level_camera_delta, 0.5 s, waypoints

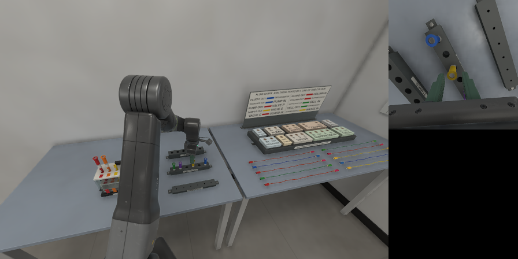R -8 607 595, 0 100 0, -18 0 -98, 32. Base. Camera 691, 0 56 83, 100 0 0

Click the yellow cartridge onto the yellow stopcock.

R501520500
